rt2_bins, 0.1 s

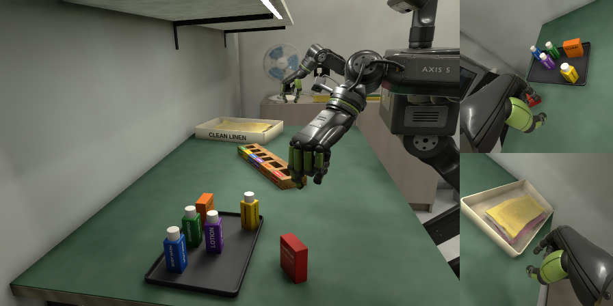R 441 -285 149, 1 0 -100, 100 1 1, 14, tips 15 27 124, 15 68 125, 6 43 74, -10 40 66, -21 39 59. L 306 563 133, 1 1 -100, -74 -68 -1, 14, tips 15 -26 124, 15 -67 125, 6 -44 74, -10 -40 66, -22 -39 59. Base. Camera 274 1139 382, 30 -90 -32, -95 -29 -5

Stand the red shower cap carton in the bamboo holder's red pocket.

0 128 129 128 128 128 128 219 128 128 128 128 128 128 128 128 128 128 128 128 128 128 128 128 129 128 128 128 128 218 128 128 128 128 128 128 128 128 128 128 128 128 128 128 128 123 148 125
